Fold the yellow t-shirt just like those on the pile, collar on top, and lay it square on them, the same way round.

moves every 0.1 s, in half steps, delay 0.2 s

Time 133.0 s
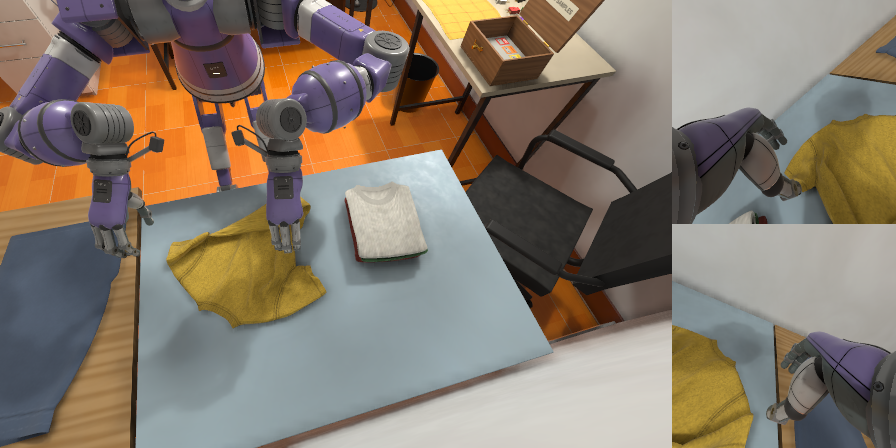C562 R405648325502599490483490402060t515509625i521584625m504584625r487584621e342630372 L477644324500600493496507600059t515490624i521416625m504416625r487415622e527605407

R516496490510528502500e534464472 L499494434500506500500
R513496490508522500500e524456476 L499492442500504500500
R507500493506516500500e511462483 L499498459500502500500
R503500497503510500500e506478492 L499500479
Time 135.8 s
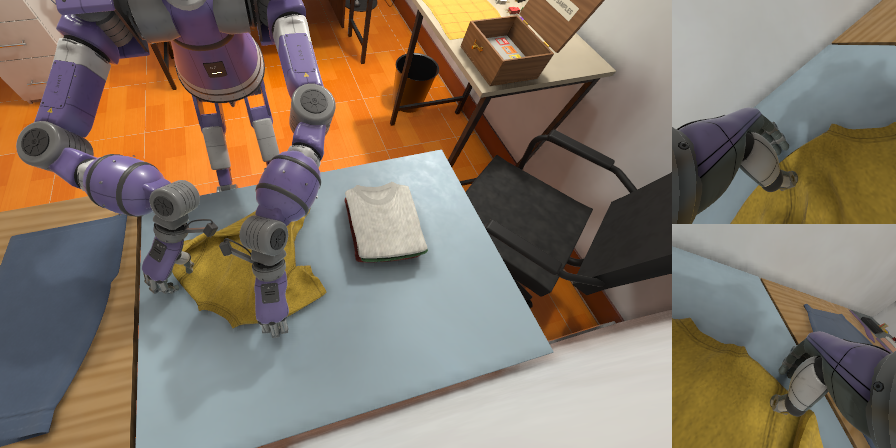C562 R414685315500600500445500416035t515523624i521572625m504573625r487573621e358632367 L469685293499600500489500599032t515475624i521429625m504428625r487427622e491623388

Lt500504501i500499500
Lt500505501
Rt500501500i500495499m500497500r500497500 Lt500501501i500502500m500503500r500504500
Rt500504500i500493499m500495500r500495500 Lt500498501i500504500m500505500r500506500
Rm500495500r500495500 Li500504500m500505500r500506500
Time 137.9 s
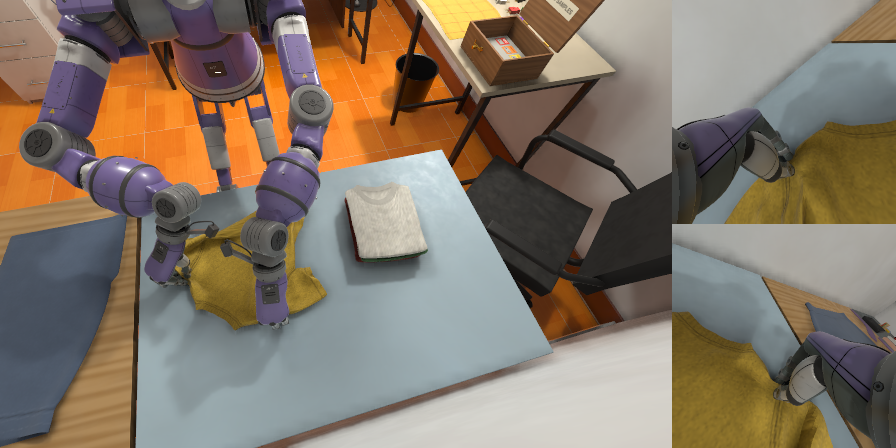C562 R414685315501600500445500416000t514535626i521550626m504549627r487547622e358632367 L469685293499600499489500599001t514467625i521449626m504451626r487453622e490623388

Rt502515495i499491497m500495497 Lt502484496i499506498m500504498
hold
hold
hold
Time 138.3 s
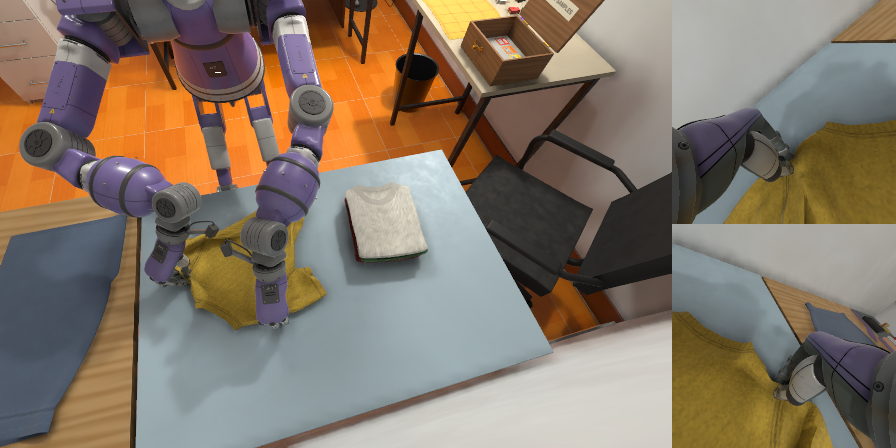C562 R414685315501600500445500416000t515535625i522550625m503548626r487547622e358632367 L469685293499600499489500599000t514464625i521449626m503451626r487453622e490623388

Lt502486496i500506498
Lm501505498
hold
Li499506498
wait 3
R500500500 L501504501
R500492503499498501500 L503496503
R501482504497494503500 L503486506497502500500e525488503
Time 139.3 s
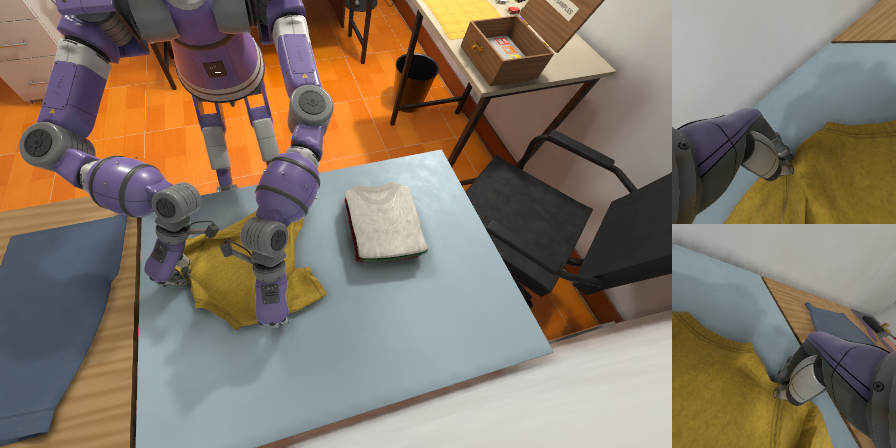C562 R414685315501600500445500416000t515535625i522549625m503548626r487547622e358632367 L469685293499600500489500599000t514464625i521450626m504451626r487453622e490623388

R503474506497494503500 L503474506
R503470506496494501500 L501470507497502500500i499507497
R503470506497492500500 L501470507496502499500
R501472504499492501500 L501472507496502499500
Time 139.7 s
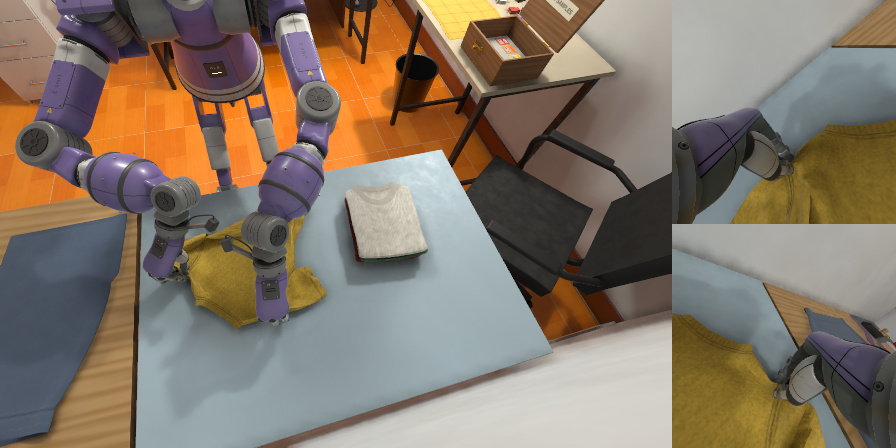C562 R414680316499600497449497414000t515536625i522549625m503548626r487547622e357631367 L469680294500600498490502600000t514464625i521450626m504451627r487453622e496620389

R503472506497494503500e494482494 L501472507497502500500t502486496
R503478506499496501500 L501476504499502501500
R500484503499496501500 L501484504499502501500
L500492503
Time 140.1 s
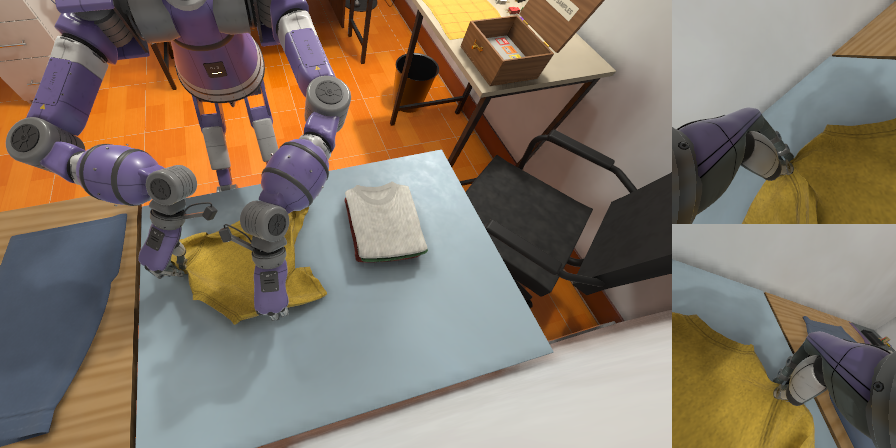C562 R415674317498600496453495412000t515536625i522549625m503548626r487547622e356628366 L470674296500600495492505600000t514463625i521449626m504451627r487453622e500618390

R500498500
hold
hold
hold
hold
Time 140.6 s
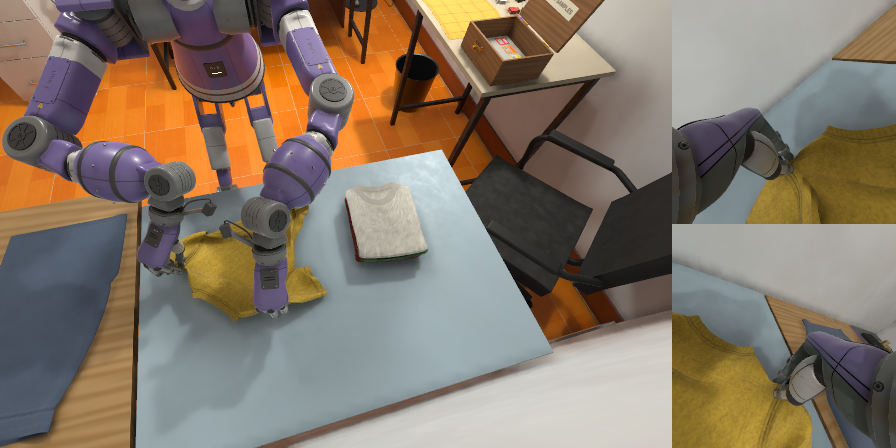C562 R415673317498600495454495411000t515536625i522549625m503548626r487547622e355627366 L470673296499600495492505600000t514463625i521449626m504451627r487453622e501618390

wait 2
R501490501500498500500 L501490504499500499500
R501478504497494500500 L506478511
R504464507496490501500 L510464516496502499500
R506454509496488501500 L511454520494502500500
R507450510496488501500 L510450524494502500500
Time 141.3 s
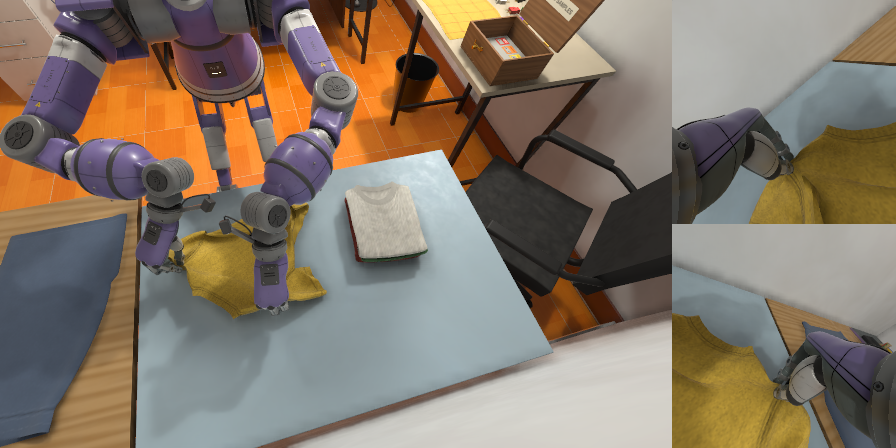C562 R415669318498600493458493410000t515536625i522549625m503548626r487547622e354626365 L471669298500600493493507600000t514463625i521449626m504451627r487453622e505616392

R504452510496488501500 L510450527496502501500e538474519
R504452510494488503500 L510452527496502501500
R503452511494486503500 L510452524494502500500
R504454513496486501500 L508454526496502499500
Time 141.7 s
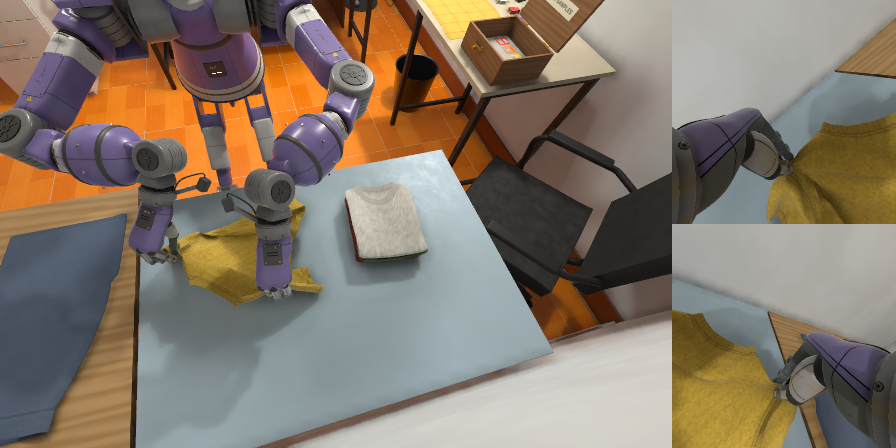C562 R416658320497599489466489407000t515536625i522549625m503548626r487547622e352621365 L473658303500599489494511599000t514463625i521449626m504451627r487453622e513612396

R503452511496488501500e490472496 L507450527496502499500
R503454511496488501500 L507452527494500500500
R503454511497488503500t501514496 L507454527
R504452510496486501500 L507452527497502500500
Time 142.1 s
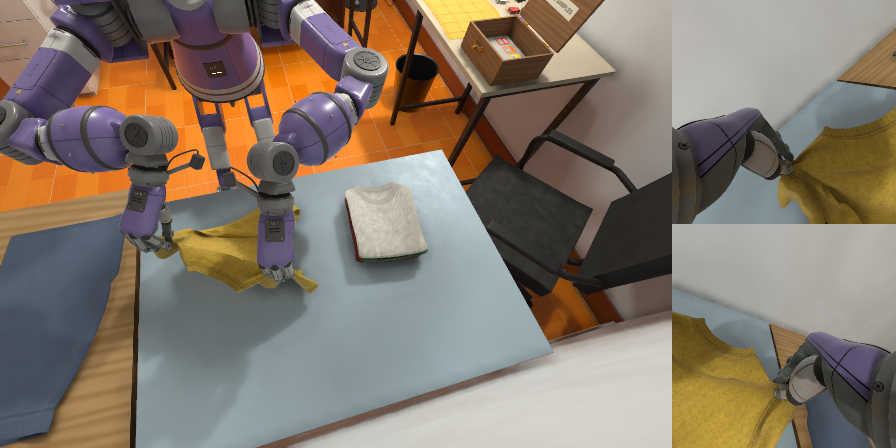C562 R417648322497599485476485404000t515536625i522549625m503548626r487547622e350616364 L474648309500599485495515599000t514463625i521449626m504451627r487453622e520608400

R503454511496486501500 L505454528494502500500e522478520
R501456513496488501500 L504456530494500500500e522476520
R501456513494488500500t501514496 L504456530496500499500e520480517
R500456514494488500500 L503458531497498500500e518482519
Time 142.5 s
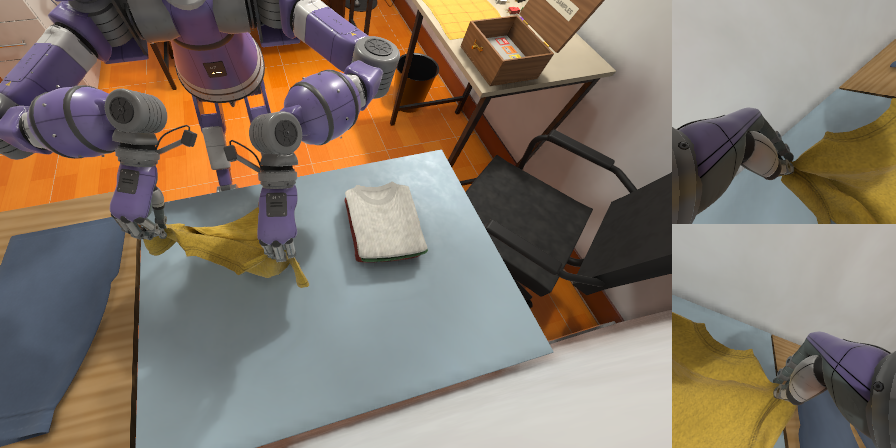C562 R418638325498598482485482403000t515536625i522549625m503548626r487547622e349612364 L476638315500598481496519598000t514463625i521449626m504451627r487453622e525604405

R500454514494488500500 L503452531496498501500
R500456514496488501500 L502454534494500500500
R500458514497488500500 L502458534496500499500
R500454514496486499500 L502456534496498499500
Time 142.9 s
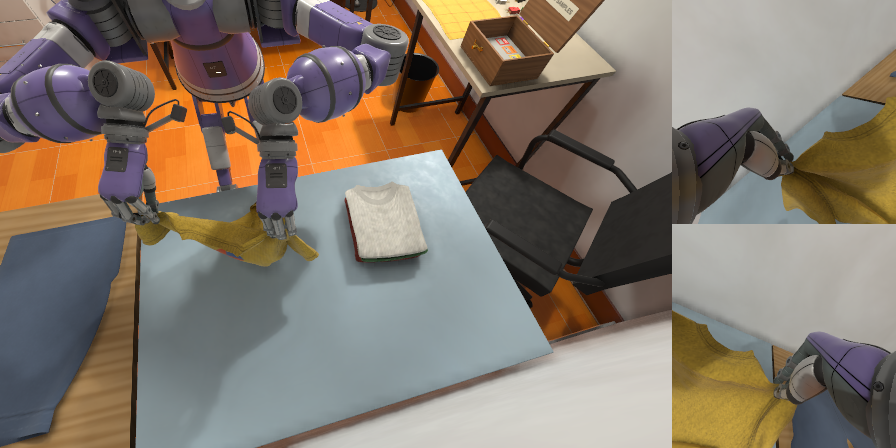C562 R418629328499597478494478403000t515536625i522549625m503549626r487547622e346608364 L476628322500597477495523597000t514463625i521449626m504451627r487453622e529600409

R500456514494486500500 L501456535497498500500
R498458516494488500500e487476504 L501456535496498501500
R498458516494488500500 L500458534494500500500
R500458514496488501500 L500456534496500499500e513478519
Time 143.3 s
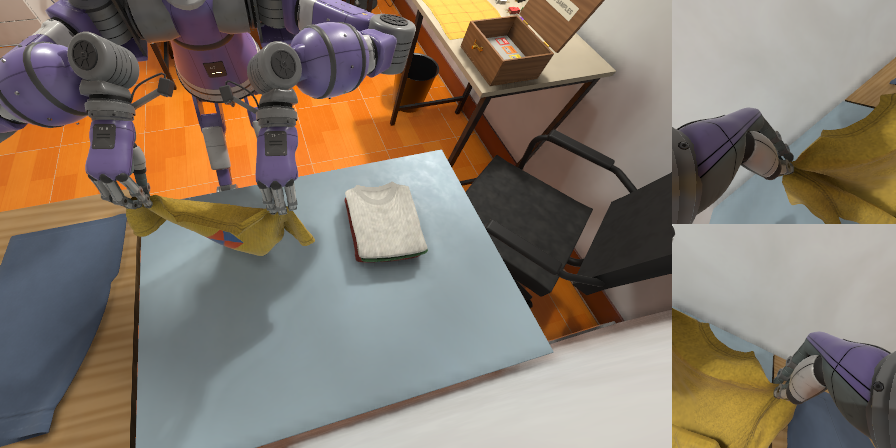C562 R418619331502596474504474404000t515536625i522549625m503549626r487547622e344603365 L477619330501597474494526596000t514463625i521449626m504451627r487453622e532597413

R500456514496488501500 L498456535496498499500e507472516
R498456513496488499500 L498458533496498499500
R498456513496486499500 L497456531494498500500
R498458513496486499500 L497458531
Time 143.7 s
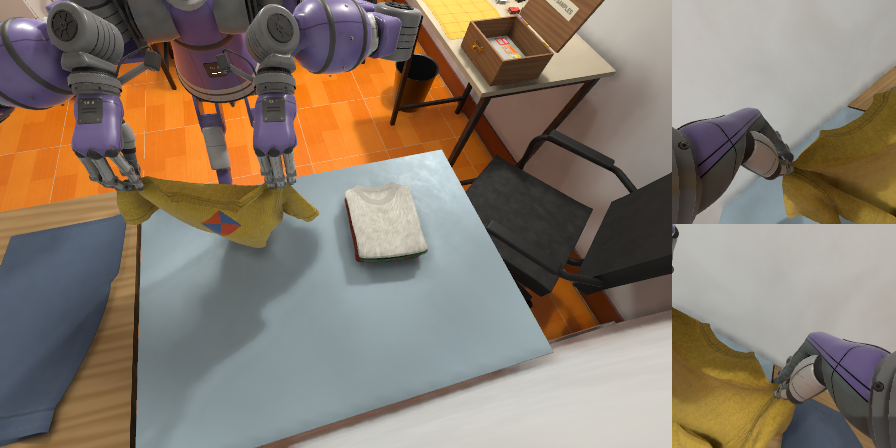C562 R418609334504595471513470405000t515536625i522549625m503549626r487547622e342598366 L476609337502595470493530595000t514463625i521449626m504451627r487453622e534592417

R497454511496488499500 L497454531497498500500
R498454510496488499500 L497454531497498500500
R498454510496486499500 L497456531496498499500
R498456510497486500500 L497454531
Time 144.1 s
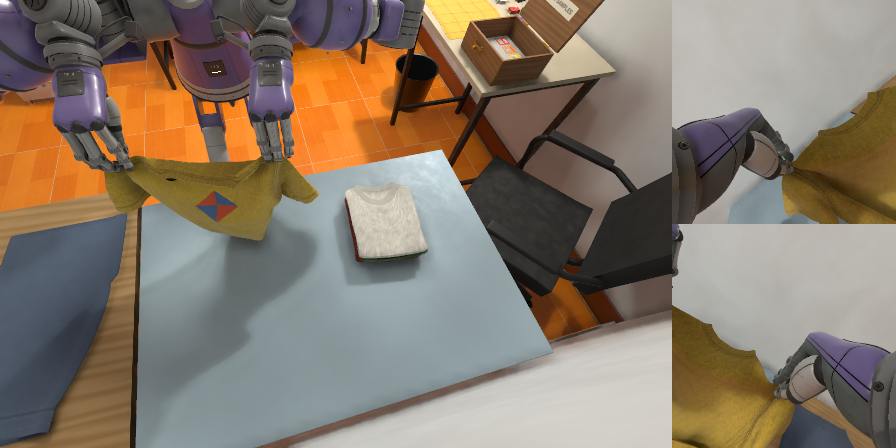C562 R417599336508594468522467408000t515536625i522549625m503549626r487547622e340595367 L476600344502594467492533594000t514463625i521449626m504451627r487453622e534588419

R497456511497488500500 L497454531497498500500
R498454510496488499500 L494454531496498501500e498470513
R497456508496488499500e491482508 L494458528497498500500e500480508
R499464507496488499500 L496464524497498500500e497480506
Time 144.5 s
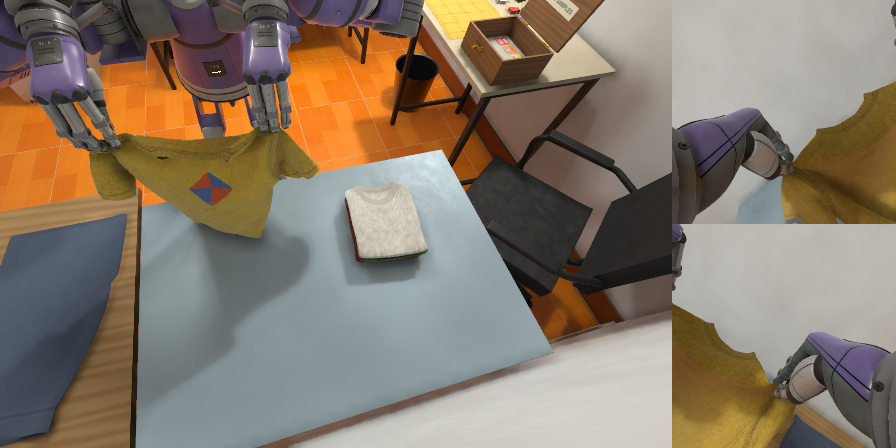C562 R417590338512593467530464412000t515536625i522549625m503549626r487547622e339592368 L475590350503593464490536593000t514463625i521449626m504451627r487453622e535582421

R499474504499492499500 L496472518
R500486503499496499500 L498486510499500499500
hold
hold
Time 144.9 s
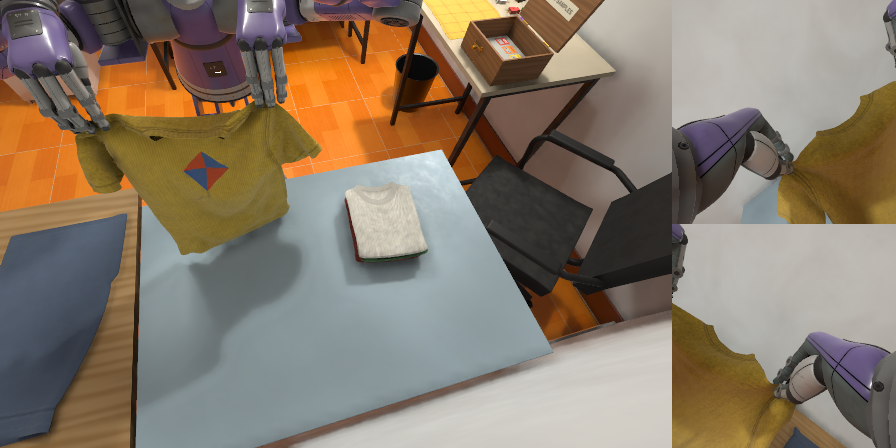C562 R417584339515593466536463414000t515536625i522549625m503549626r487547622e337589370 L474584354503593463490537592000t514463625i521449626m504451627r487453622e534579422

hold
hold
hold
hold
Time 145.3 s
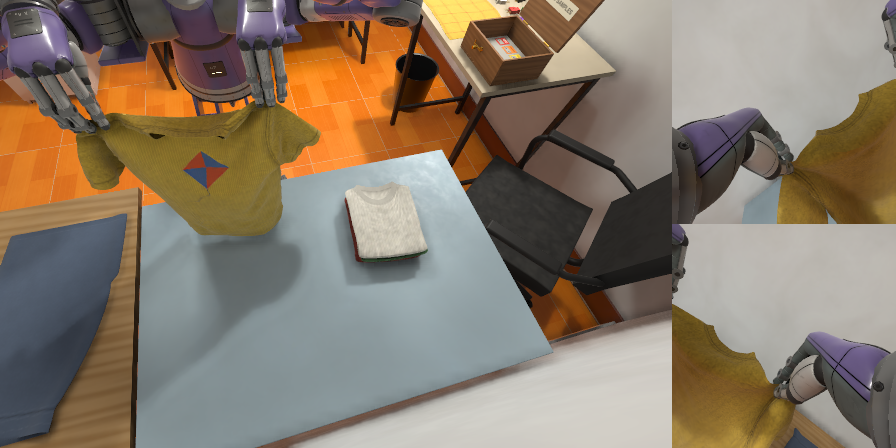C562 R417584339515593465536462415000t515536625i522549625m503549626r487547622e337589370 L474584354504593463490537592000t514463625i521449626m504451627r487453622e534579422

hold
hold
hold
hold
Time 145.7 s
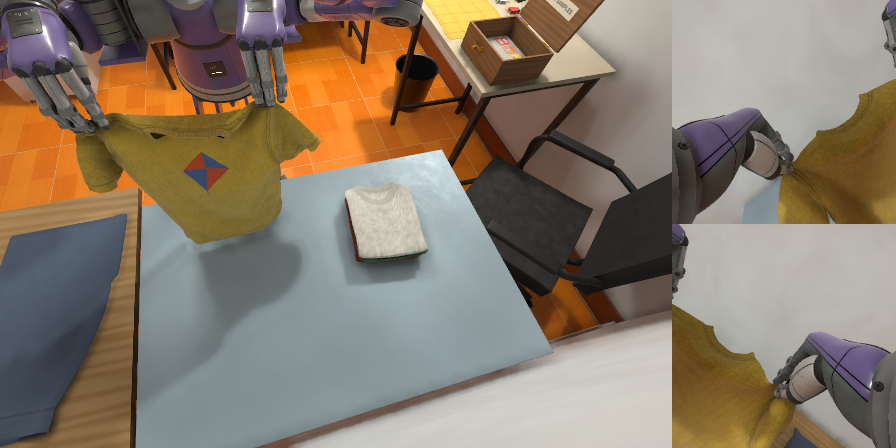C562 R417584339515593465536462415000t515536625i522549625m503549626r487547622e337589370 L474584354504593463490537592000t514463625i521449626m504451627r487453622e534579422

hold
hold
hold
hold
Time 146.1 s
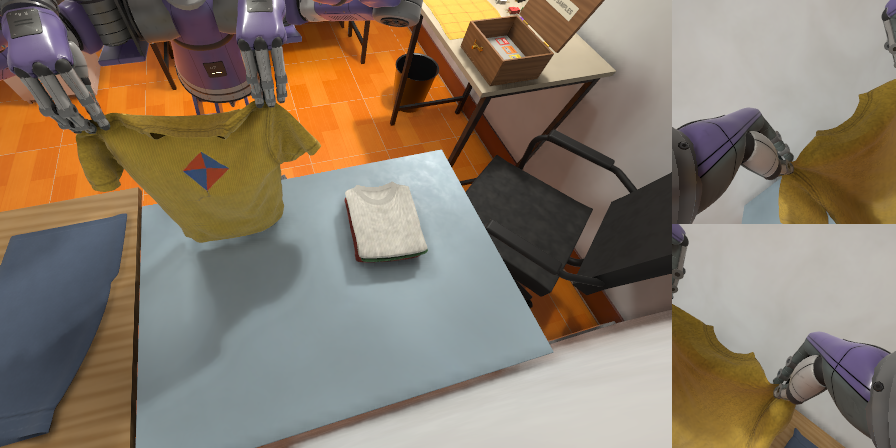C562 R417584339515593465536462415000t515536625i522549625m503549626r487547622e337589370 L474584354504593463490537592000t514463625i521449626m504451627r487453622e534579422

hold
hold
hold
hold
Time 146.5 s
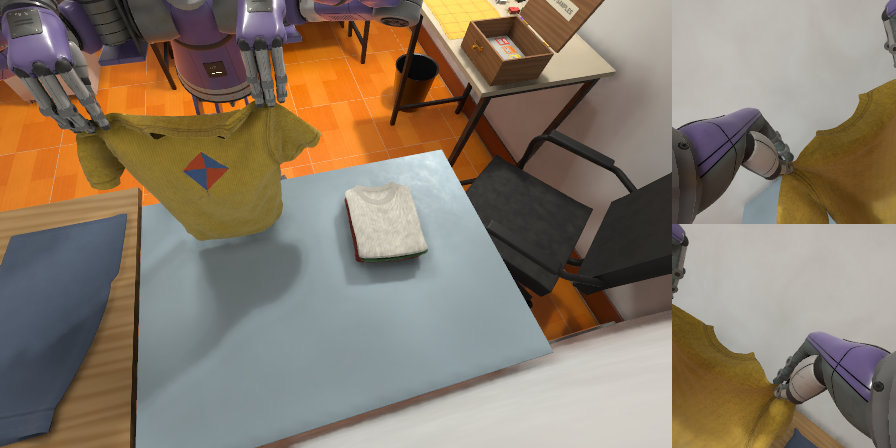C562 R417584339515593465536462415000t515536625i522549625m503549626r487547622e337589370 L474584354504593463490537592000t514463625i521449626m504451627r487453622e534579422

hold
hold
hold
hold
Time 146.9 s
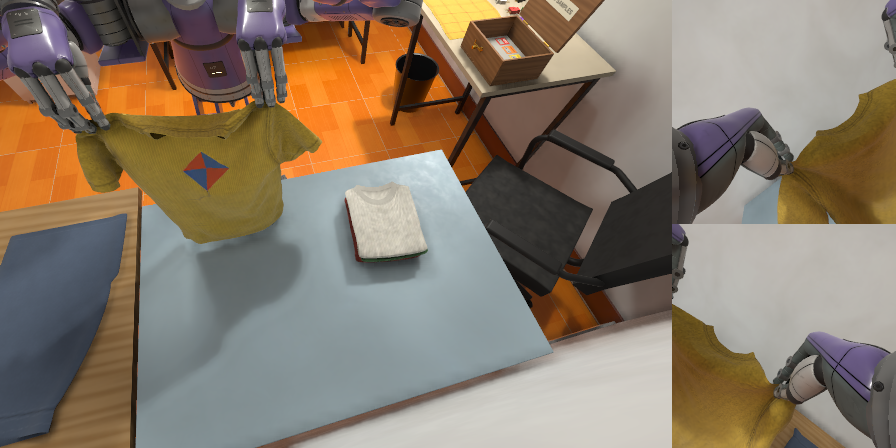C562 R417584339515593465536462415000t515536625i522549625m503549626r487547622e337589370 L474584354504593463490537592000t514463625i521449626m504451627r487453622e534579422

hold
hold
hold
hold
hold
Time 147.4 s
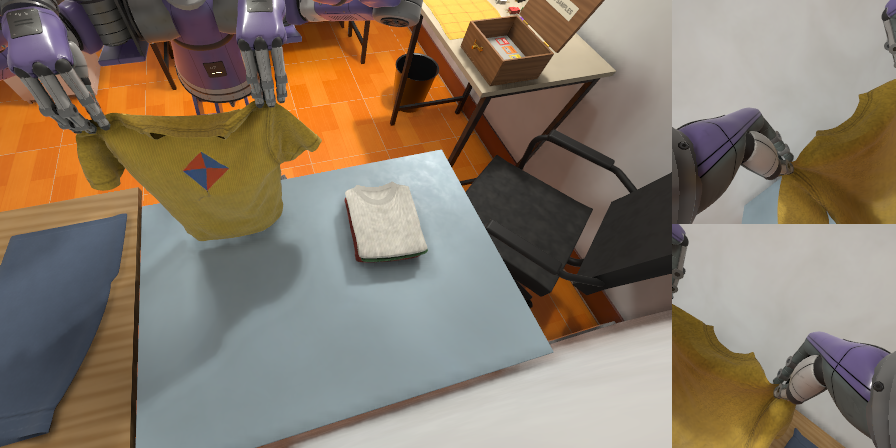C562 R417584339515593465536462415000t515536625i522549625m503549626r487547622e337589370 L474584354504593463490537592000t514463625i521449626m504451627r487453622e534579422

hold
hold
hold
hold
hold
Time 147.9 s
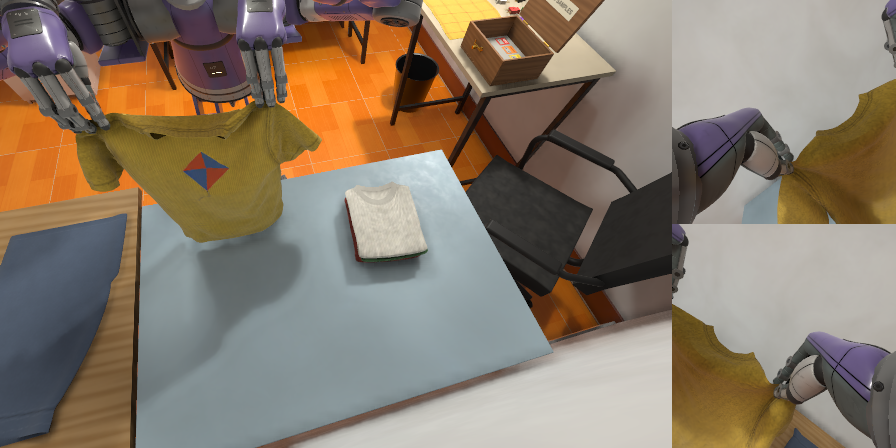C562 R417584339515593465536462415000t515536625i522549625m503549626r487547622e337589370 L474584354504593463490537592000t514463625i521449626m504451627r487453622e534579422

hold
hold
R494496514501498501500 L497496514500502500500
R488492531501496501500 L494492531501504501500
R485490548501494501500 L490490549503506500500
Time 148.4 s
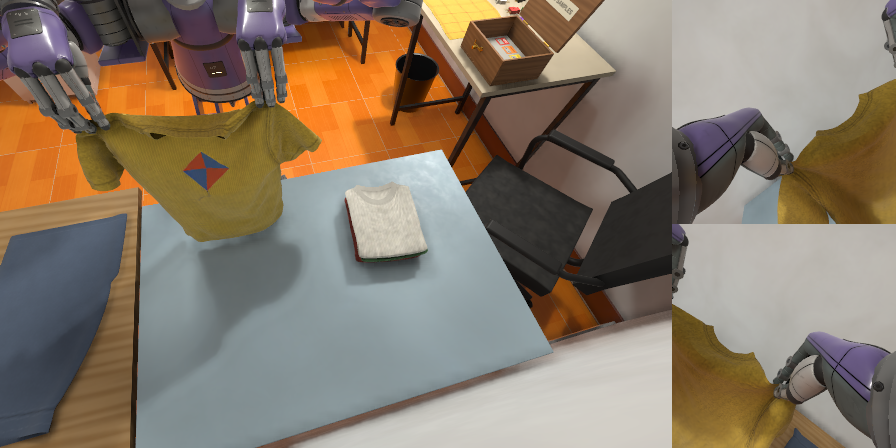C562 R417584340515593466536463415000t515536625i522549625m503549626r487547622e337589370 L474584355504593463490537592000t514463625i521449626m504451627r487453622e534579422

R484492555504492501500 L488490556503508500500
R485494548504490501500 L491492548503510500500
R487498535504490501500 L494498537503510500500
R493508518501492501500 L496508521503508500500
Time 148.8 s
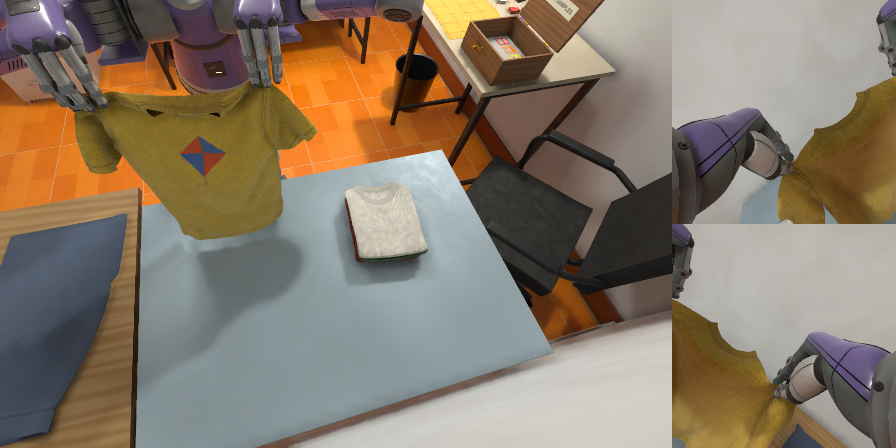C562 R413582351516593468541464416000t515536625i522549625m503549626r487547622e334587372 L472582366501593464496536593000t514463625i521449626m504451627r487453622e536578426

R497520506501496501500 L500520508503504500500
R499538501 L501538501503502500500e510516510
R500552500 L501552499e514524511
R501552499 L500550497e513522510
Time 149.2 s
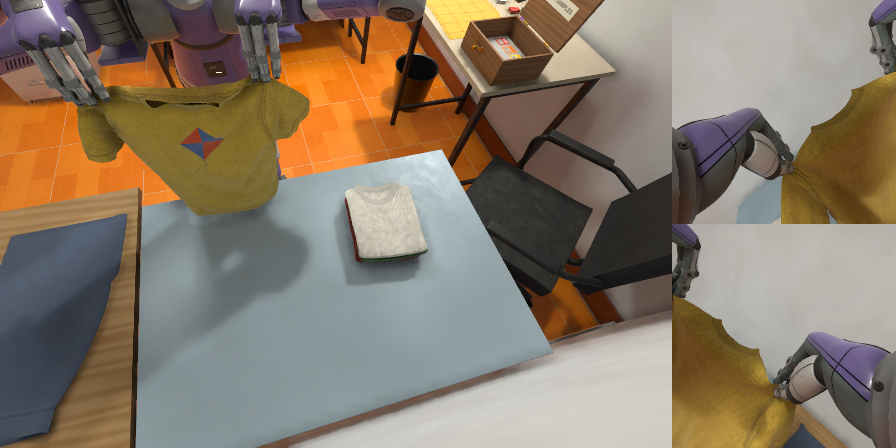C562 R412586354516594470545466417000t515536625i522549625m503549626r487547622e331590374 L471587369500594466499534594000t514463625i521449626m504451627r487453622e538580429

R501544496 L501544496500498500500
R501540493500502500500 L501540493
R502540487 L503540489500498500500
R504538482499502499500 L506538483
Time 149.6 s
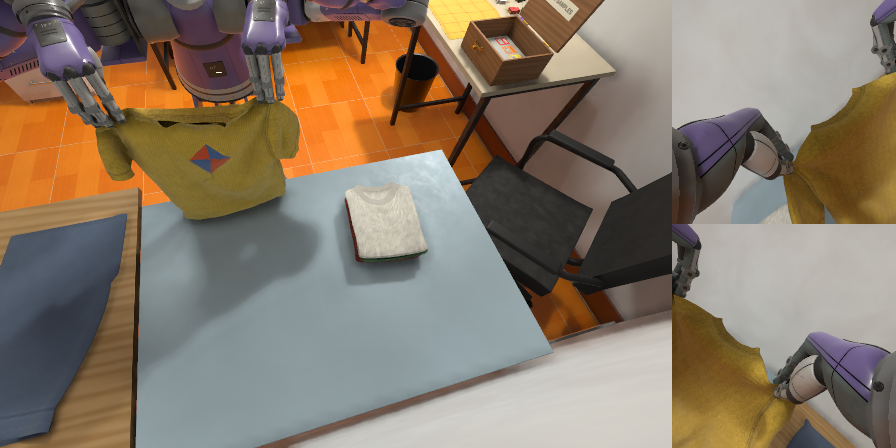C562 R413597353516594470544466417000t515536625i522549625m503549626r487547622e328595375 L472597368500594466499534594000t514463625i521449626m504451627r487453622e540585430

R506538477 L506538477499498499500
R507536476500502500500 L506536475497498500500
R507536473500502500500 L507536473
R507534470499502499500 L510536470500498500500
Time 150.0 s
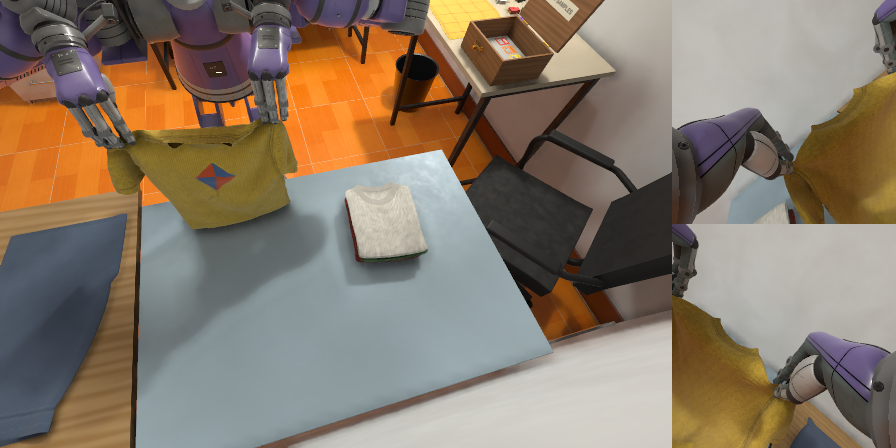C562 R414605348516594469543465417000t515536625i522549625m503549626r487547622e327601375 L473605363501594465497535594000t514463625i521449626m504451627r487453622e540590429

R506534466 L509534466500496500500
R509534463500502500500 L509532463
R510534462499504501500 L509534463499498499500
R510532459 L512534461
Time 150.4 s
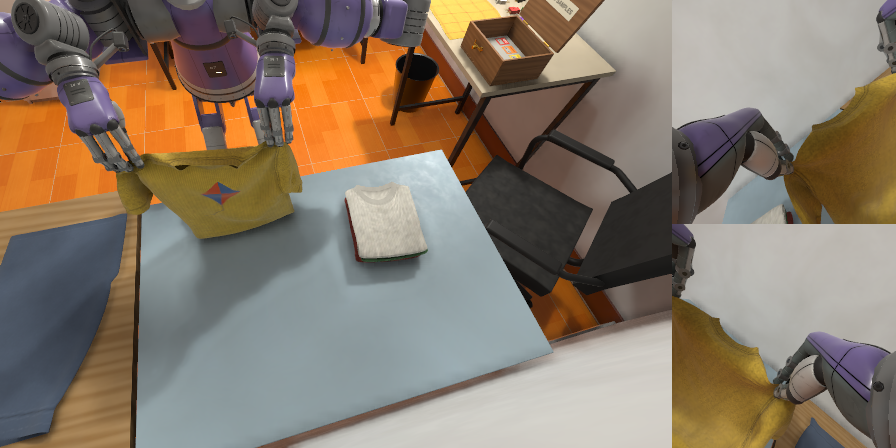C562 R415613341516594469542465416000t515536625i522549625m503549626r487547622e327606375 L475612356501594465496535594000t514463625i521449626m504451627r487453622e540594427

R512532458499502499500 L512534458497498500500e494512491
R510532456 L510532456e497514491
R510532456499502499500 L510532456499496501500e496518487
R510532456 L512532455e493520484
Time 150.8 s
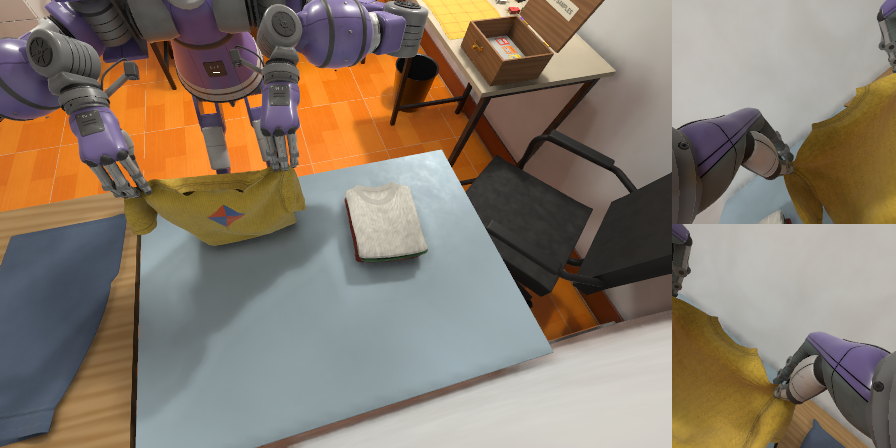C562 R418619332516593468540464416000t515536625i522549625m503549626r487547622e329610374 L477619347502593464495536593000t514463625i521449626m504451627r487453622e539598425

R512530455497502500500 L512528455e492516486
R512532455 L512534455499498499500e490514484
R512530455499504499500 L513534456e490516484
R510532456 L512532458500498500500
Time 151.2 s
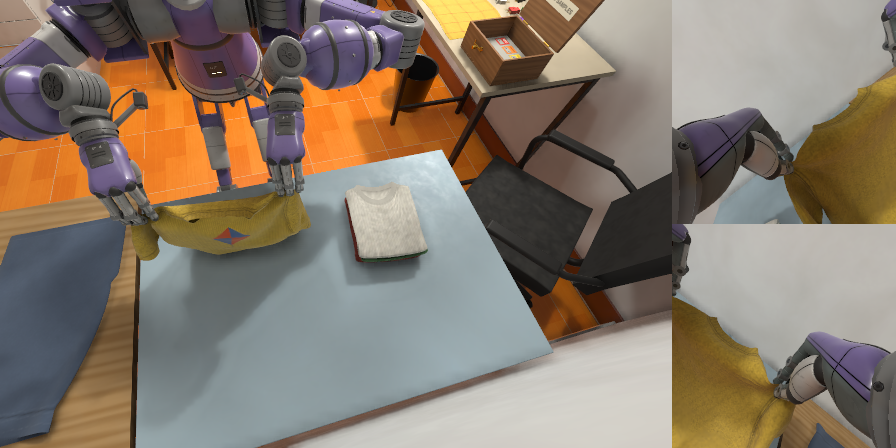C562 R420626322515593467539464415000t515536625i522549625m503549626r487547622e332614373 L480627337503593464493536593000t514463625i521449626m504451627r487453622e538602422

R510532459 L510530459499498501500
R510530459499502499500 L510530459497498500500
R509532460e516510493 L509532460499498499500
R510532462497502500500e516508493 L510534462499496499500
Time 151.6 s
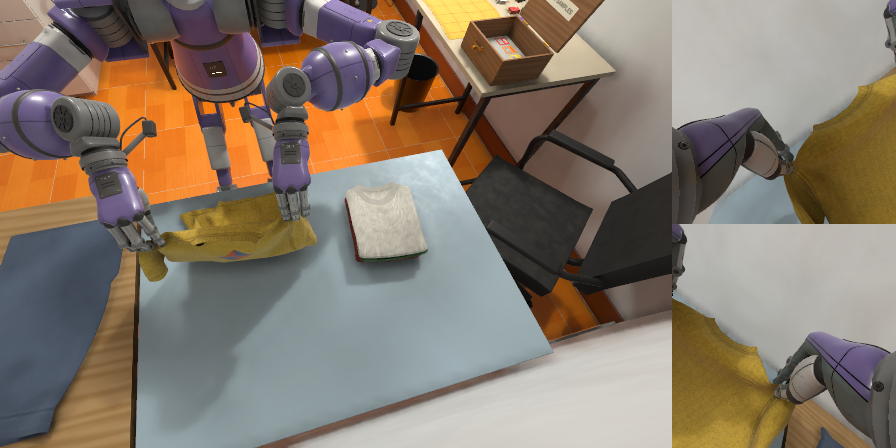C562 R423633313515593467537463415000t515536625i522549625m503549626r487547622e336618371 L482633328503593463491537593000t514463625i521449626m504451627r487453622e535606418

R509532463497504500500 L509534463
R509534466 L509532466497498500500
R510534465499502499500 L509532466497498500500
R509532466496502499500 L510532465497498500500
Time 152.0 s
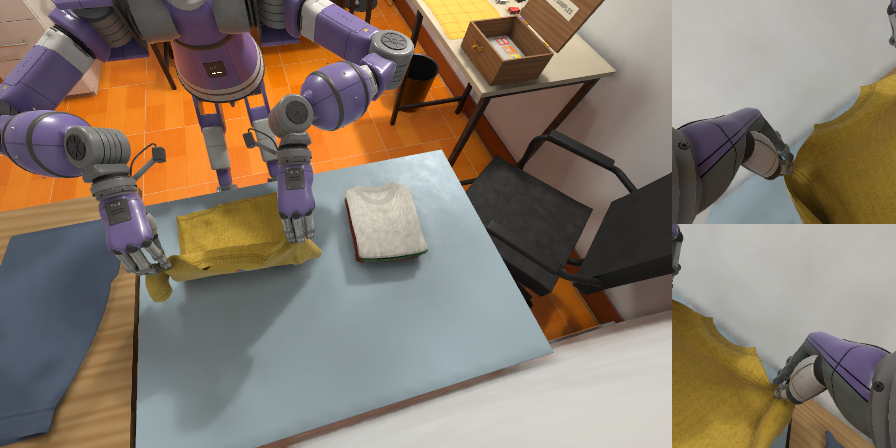C562 R425641304515593465535462414000t515536625i522549625m503549626r487547622e340621370 L484641320504593463490538592000t514463625i521449626m504451627r487453622e533610415

R509532466496502499500 L509532463497498500500
R509532463497504500500 L509534463497496500500e486516486
R509532463497504500500 L509532466497496500500e485512484
R509532463 L510530465496498499500e485514484
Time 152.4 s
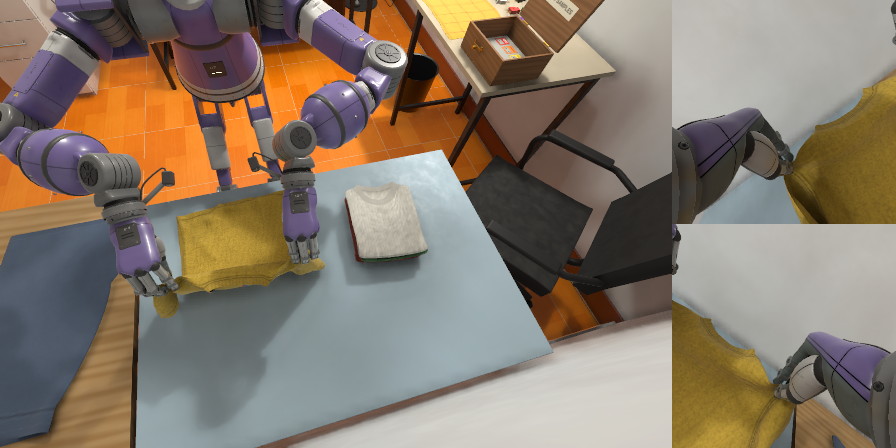C562 R427648297514592463533461414000t515536625i522549625m503549626r487547622e344624369 L486648312505592461488539591000t514463625i521449626m504451627r487453622e529613411

R510532465497502497500 L507532465496498499500e483518486
R510532465497502497500 L509534463497496500500e480518483
R507530465496504499500 L509532463497496500500
R509532466 L509532466497498500500
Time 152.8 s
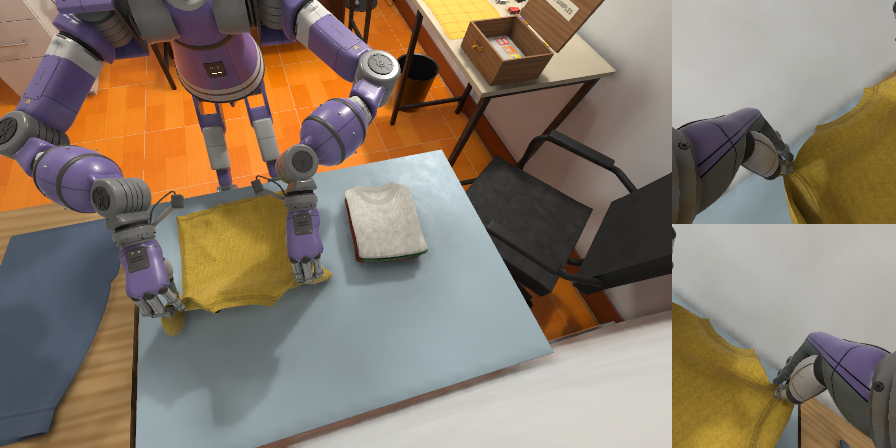C562 R429655289515591462531459414000t515536625i522549625m503549626r487547622e350628368 L488655304506591459486541590000t514463625i521449626m504451627r487453622e525617408

R510532465497502500500 L509532466497498500500
R510534465497502500500 L509534466497498500500
R507534465496504499500 L509534466496498499500
R507534468 L510534468496496499500
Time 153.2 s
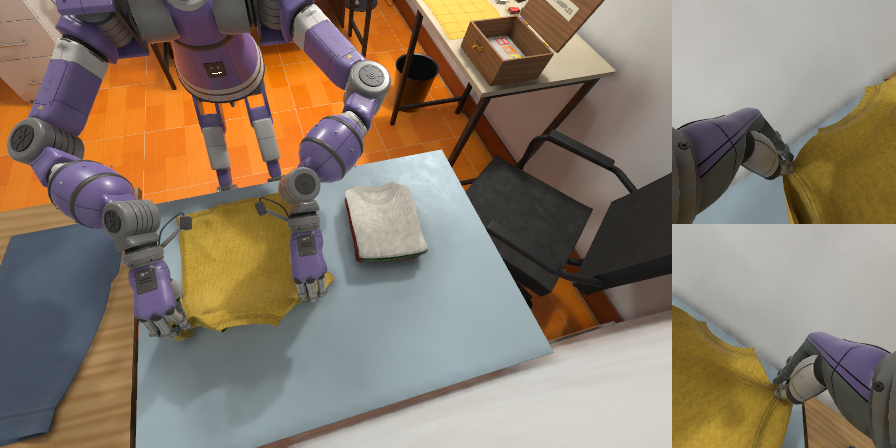C562 R431662281514590460530457415000t515536625i522549625m503549626r487547622e356631367 L490662296507591458485542589000t514463625i521449626m504451627r487453622e520621404

R509534469496502499500e533506496 L507534468
R509536469496502499500 L506536469497498500500
R506536469497504500500 L507536470496496499500
R507538470497506500500 L509540472496494499500
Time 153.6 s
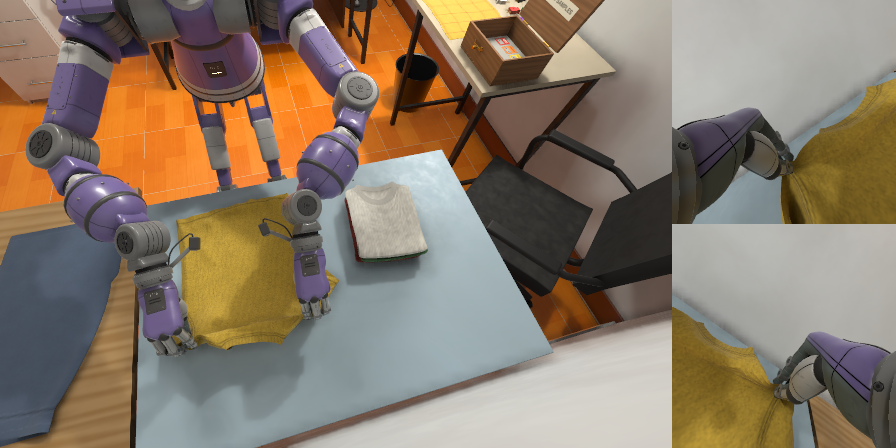C562 R433669274514589457528455415000t515536625i522549625m503549626r487547622e363632366 L492669289508590456483545588000t514463625i521449626m504451627r487453622e514625400

R507536470496506499500 L507540470
R507538473496504499500 L507540473497496500500
R506538475496504499500 L506538475494494500500
R506532480497504500500 L504532482
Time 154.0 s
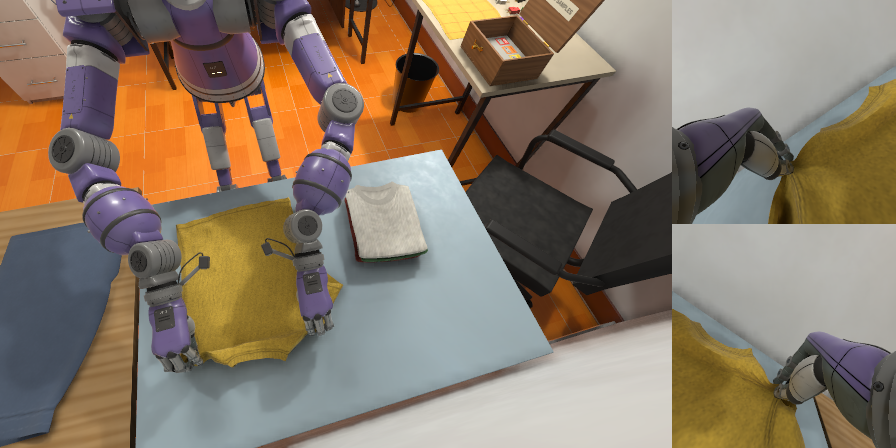C562 R434678267513588455524453415000t515536625i522549625m503549626r487547622e373635366 L494678283510589455480546586000t514463625i521449626m504451627r487453622e505630396

R504524487 L502524487499498499500
R501512493499502499500 L501512493499498499500
R500504497
hold
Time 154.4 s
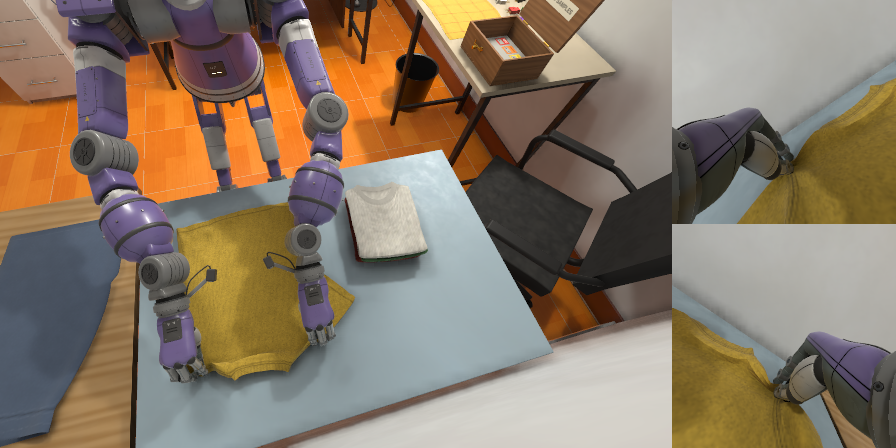C562 R435683264513588453522452415000t515536625i522549625m503549626r487547622e381636367 L494683279511588453479548585000t514463625i521449626m504451627r487453622e497632394

hold
hold
R500496500m501496498r500501500 L500496500t502487496i499507498
R500494500t501507497i499499499m501502499r500506500 L500494500t502493497i500501499m500499498r500494500
R500494500t501498499i499510501m500511500r500510500 L500494500t501502499i500489501m500488500r500490500
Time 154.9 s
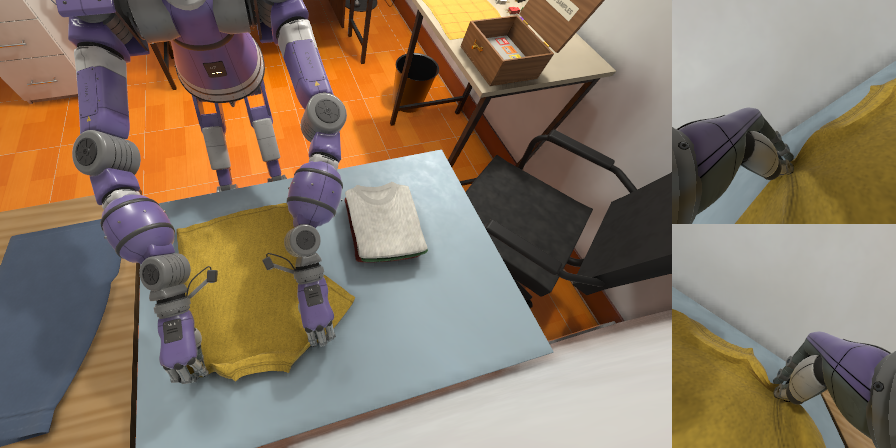C562 R435683264513587453522452415000t515536625i522549625m503549626r487547622e381636367 L494683279512587453479548585000t514463625i521449626m504451627r487453622e498632394

Rt500493499i499514501m500511498r500513500 Lt501507500i500487500m500483501r500487500
Rt500491500i499514500m500513500r501508499 Lt501510500i500487499m500488499r501492499
Rt500494500i499508499m500508500r500509500 Lt500507500i500494499r500491500
Ri500503499 Li500498500
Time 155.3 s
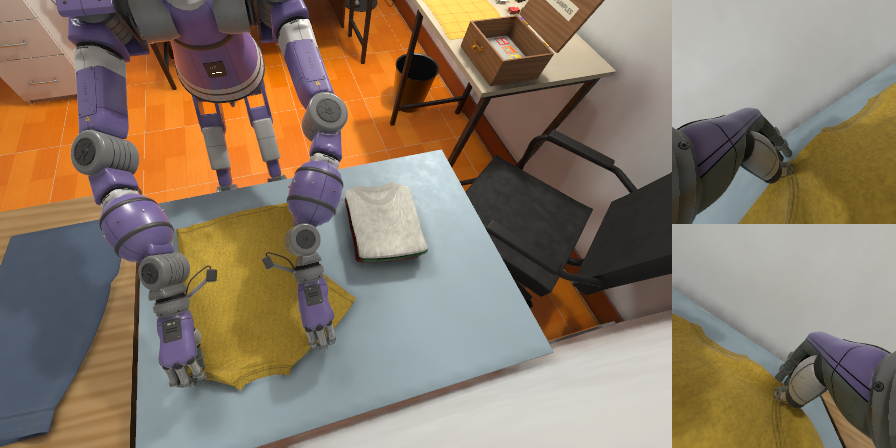C562 R435682264513587453522451415015t515531624i521562626m504560625r487559621e381636367 L494682279512587453479549585016t515468625i521437625m504436626r488441621e498632394

Rm500501500
Rr500501500 Lr500499500
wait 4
R499484501t500498500i500502500m500502500r500502500 L500482500t500502500i500498500m500498500r500498500
R500464503t500496500i500503500m500503500r500504500 L500464500t500503500i500497500m500497500r500497500e524476502
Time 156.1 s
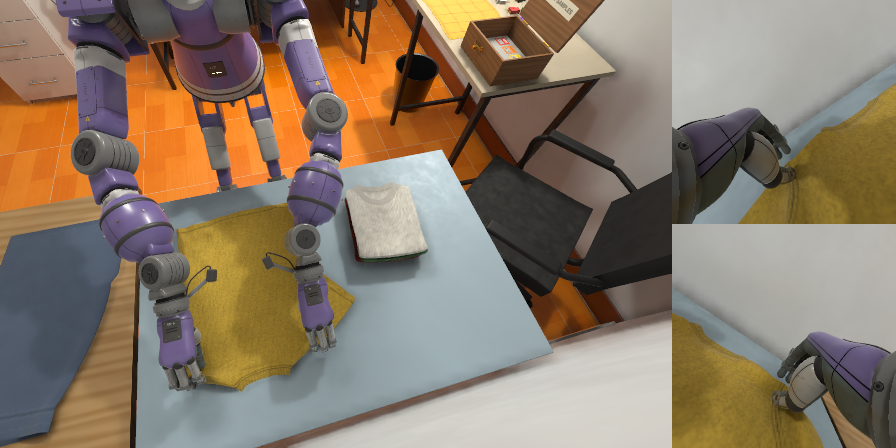C562 R435682264513587453522451415021t515529624i521565625m504565625r487565621e381636367 L494682279512587453479549585021t515471624i521435625m504436625r487435622e498632394

R499442504t500493500i500506500m500506500r500507500 L500444503t500506500i500494500m500493500r500493500
R497432506501498501500t500497500i500503500m500503500r500503500 L500434508t500502500i500498500m500497500r500497500
R497432508503492503500t500496500i500504500m500504500r500504500e462462484 L498430510506506500500t500505500i500495500m500495500r500495500
R496442510506486506500 L497434511511514500500t500502500i500498500m500498500r500498500
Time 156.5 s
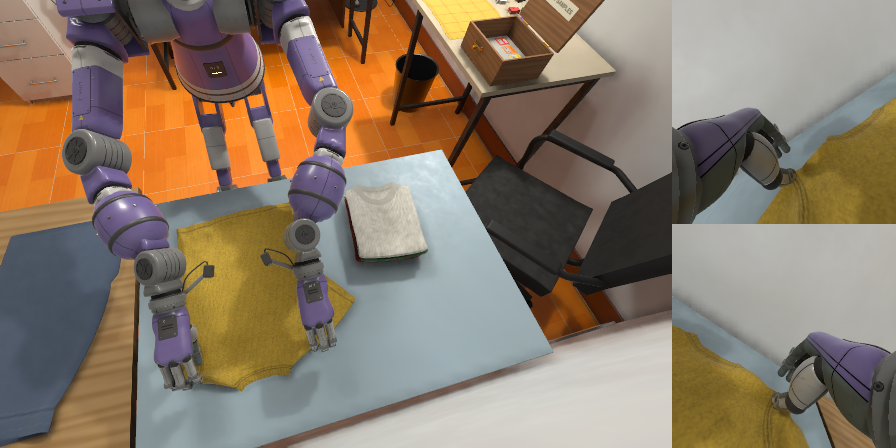C562 R435673265513587453522451415030t515524624i521569625m504569625r487570621e374633365 L494673280512587453478549585029t515475624i521431625m504431625r487430622e505626395

R491450511510482507500i500503500m500503500 L493440515513518499500t500503500i500497500m500497500r500497500
R490448513510478507500 L491440520514520500500r500499500
R484448515510478507500 L488444525516520499500e531444509
R481452518511478506500t500499500r500501500 L487444530516520499500i500499500
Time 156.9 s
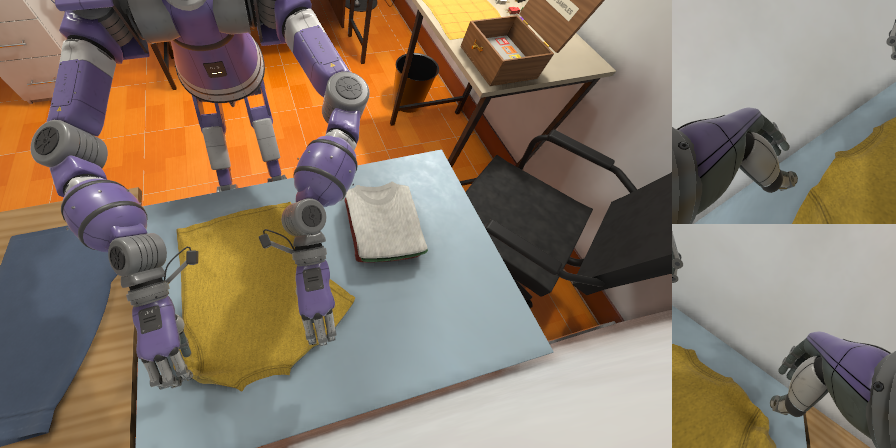C562 R434661267514590459533457416036t515522624i521572625m504572625r487573622e367624362 L493659283508591458488542590035t514478624i521428626m504428625r487427622e512616396

R479454521511478506500 L484446535516520499500
R476456521510478507500 L481446541516520499500
R473456524510478507500 L478448546516518499500
R469456528511476506500t500499500 L477448551517520500500t501501500r500499500
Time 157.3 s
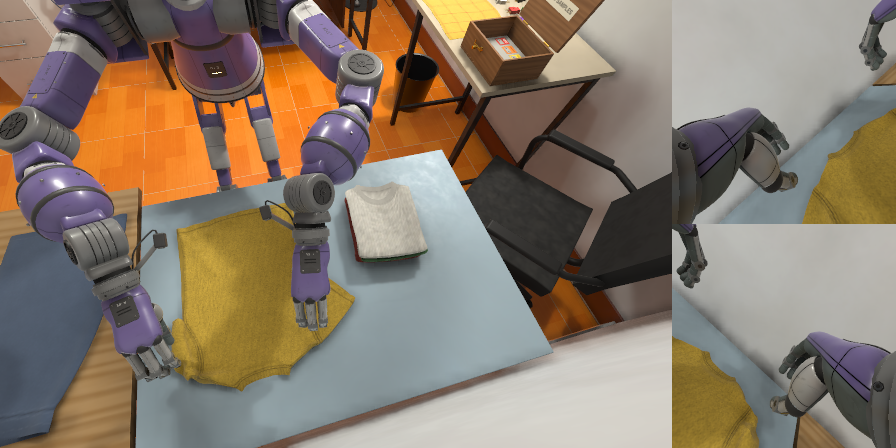C562 R430650272515593468549465420037t515521624i521573625m504573625r487574622e359616362 L490648291504595468502532595037t514479624i521427626m504427625r487427622e518606399

R466462531513476507500 L475452555516520502500e524462521
R464466532511478509500 L473456558514520500500
R461466535510478507500 L471458565516520499500
R457470536510478507500i500501500m500501500r500501500 L467460569516520499500t500501500i500499500m500499500
